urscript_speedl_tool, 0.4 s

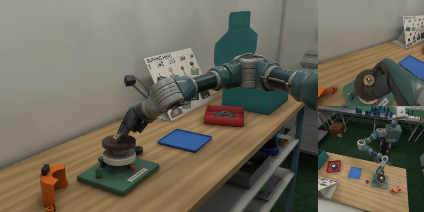R -112 407 1012, -56 82 -9, -14 1 99, 19, tips 15 23 124, 15 70 125, 7 45 63, -10 43 56, -22 41 51. Base. Camera 538, 0 29 96, 100 -1 0

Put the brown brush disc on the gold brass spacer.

speedl(in_tool([-0.001, 0.001, 0.000, 0.00, 0.00, 0.00]), a=5)
rq_move(196)
set_thumb([-0.001, -0.020, 0.003])
set_index([-0.001, 0.018, 0.003])
set_middle([0.000, 0.000, 0.000])
set_ring([0.000, 0.000, 0.000])
set_little([0.000, 0.000, 0.000])
set_base([0.000, 0.000, 0.000])
